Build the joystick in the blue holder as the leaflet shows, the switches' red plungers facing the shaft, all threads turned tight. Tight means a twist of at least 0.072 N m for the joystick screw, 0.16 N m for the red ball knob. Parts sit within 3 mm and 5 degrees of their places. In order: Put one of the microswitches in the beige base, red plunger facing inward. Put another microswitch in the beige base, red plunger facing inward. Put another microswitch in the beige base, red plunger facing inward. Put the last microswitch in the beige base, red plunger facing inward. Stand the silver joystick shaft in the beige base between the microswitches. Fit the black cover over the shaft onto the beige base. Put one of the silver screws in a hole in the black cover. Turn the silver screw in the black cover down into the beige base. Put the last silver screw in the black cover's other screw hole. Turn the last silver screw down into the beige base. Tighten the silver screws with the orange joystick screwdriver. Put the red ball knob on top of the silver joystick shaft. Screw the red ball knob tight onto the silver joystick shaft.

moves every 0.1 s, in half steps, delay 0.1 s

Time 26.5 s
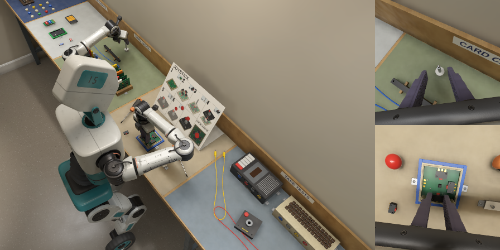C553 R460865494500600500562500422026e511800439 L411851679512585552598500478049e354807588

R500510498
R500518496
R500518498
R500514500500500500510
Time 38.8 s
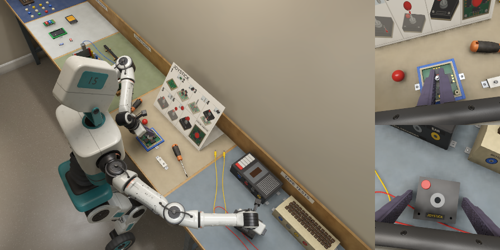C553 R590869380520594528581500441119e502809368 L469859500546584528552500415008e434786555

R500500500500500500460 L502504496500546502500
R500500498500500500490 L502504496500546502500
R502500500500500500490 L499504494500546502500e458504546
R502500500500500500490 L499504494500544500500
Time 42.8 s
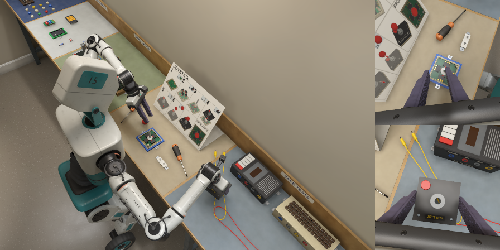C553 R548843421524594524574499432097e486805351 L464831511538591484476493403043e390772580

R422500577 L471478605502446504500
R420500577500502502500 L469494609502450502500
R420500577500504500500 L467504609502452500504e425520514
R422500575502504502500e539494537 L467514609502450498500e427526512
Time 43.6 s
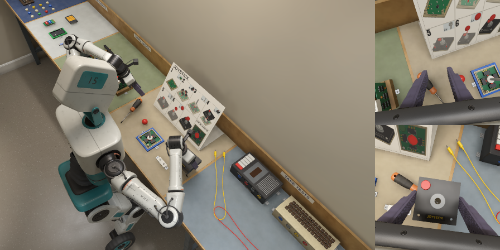C553 R516843451525594523570499428097e500803364 L451832553540590515550492413046e363781586

R418500571500504500500e555482600 L494544523501474494500
R416500569502504500500 L499524506502488496500
R415500567502504502500 L500508500500496500500
R413500566500504502500 L500500500
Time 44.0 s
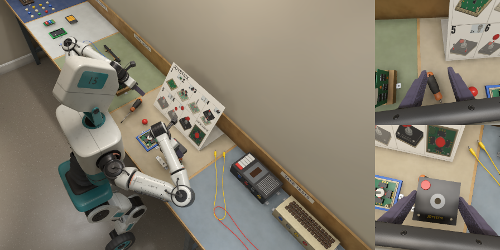C553 R498843467526594523567499426097e511799386 L449841560540588525567490426049e360785586

R413500564500504502500
R409500560e498450625
R406500554500504502500e484436618
R408502552e472446619
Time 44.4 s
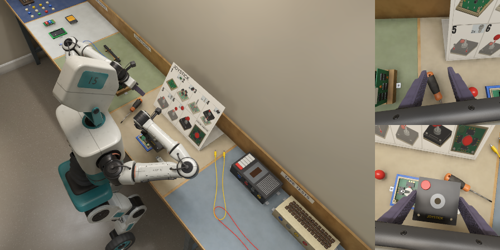C553 R478843480526594522565499424097e514791414 L449842560540588525567490427049e361785586

R414504549502504502500
R433508536
R454510522
R477508512
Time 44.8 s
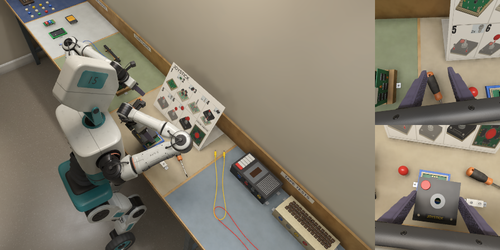C553 R460844490527594521563500422097e507782438 L449842560540588525567490427049e361785587

R494502504500500500500
hold
hold
R500500500
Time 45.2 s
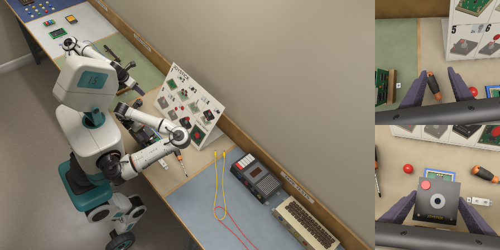C553 R458845492526594521563500422097e506782441 L449841560540588524567490427049e361785587

hold
R502500502
R517500513
R532500523
R543506531500502500500
R543516533
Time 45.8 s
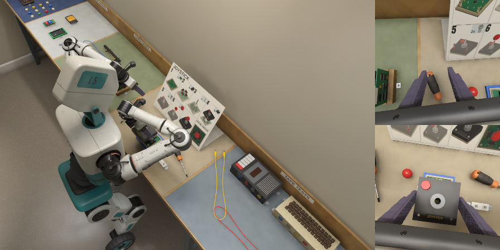C553 R462845495526594521563500422097e507783440 L449841560540588524567490427049e361785587

R528532522
R511544507
R500550500
R498550500
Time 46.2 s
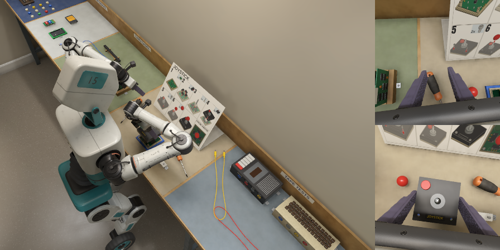C553 R467853499527594521562500422097e509788439 L449841560540588524567490427049e361785587

R498542500
R500532500
R500526500
R500524500
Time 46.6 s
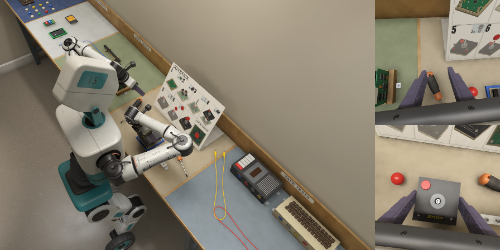C553 R467862499527594521562500422097e509793440 L449841560540588524567490427049e361785587

R500524498
R500520500
R500512500
hold
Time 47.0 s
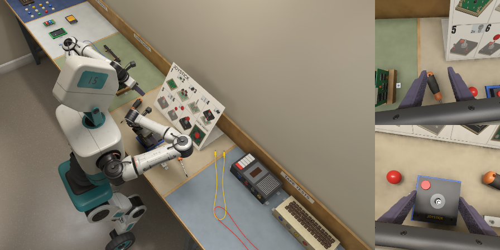C553 R467866499527594521562500422097e510796441 L449841560540588524567490427049e361785587

hold
R500504500500500500517
hold
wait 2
R500502500
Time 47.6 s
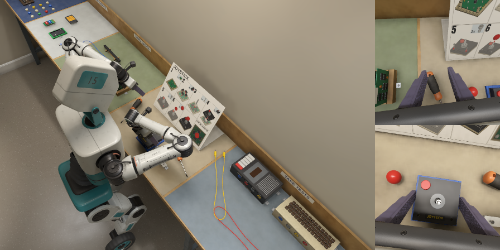C553 R467867499527594521562500422114e510797441 L449842560540588524567490427049e361785587

hold
hold
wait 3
R500488500500498500497
R500468500498494500500
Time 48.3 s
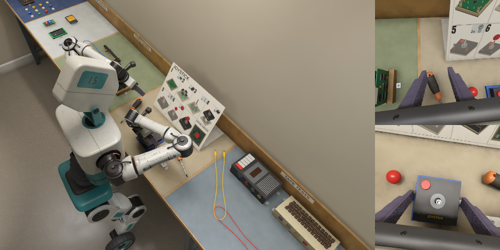C553 R467866499527594521562500422114e510797441 L449841560540588524567490427049e361785587

R501442494492480501500
R505420488484458499500
R512412473478442498476
R522418454476432498500
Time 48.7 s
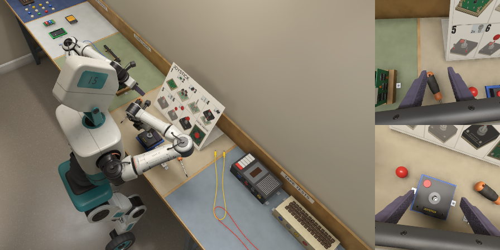C553 R468850496522596518582492443090e510788435 L449841560540588524567490427049e361785587

R533436435476428500484
R541458418478430502500
R547482410480432502489
R548502406482434502500
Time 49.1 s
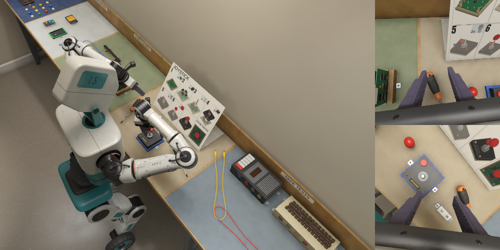C553 R477840479513598512599487494063e514789414 L449841560540588524567490427049e361785587

R547524410482432504486
R539548420482428505500
R531570437484426505489
R520584456487428507500e489552447
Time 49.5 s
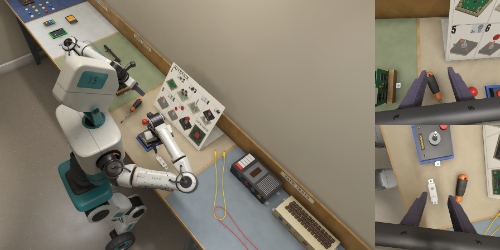C553 R485847463506600506591492540040e514798397 L449841560540588524567490427049e361785587

R512580473489442507495e493538466
R505562488492460505500
R502538496496476502500
R500516500500490500500 L500500500
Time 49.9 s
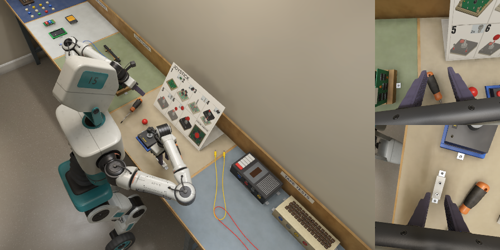C553 R487863458499600500569500573033e512808389 L449841560540588524567490427049e361785586

hold
hold
hold
R500508500500500500493
R498518500500500500484
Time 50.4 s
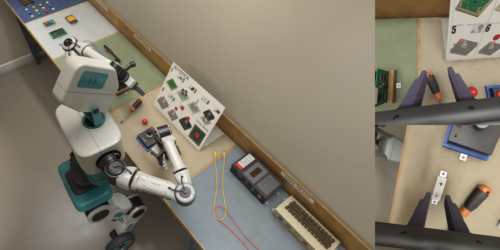C553 R487863458500600500568500573033e512808388 L449841560540588524567490427049e361785587

R498520500
R498516500
R498510500
hold
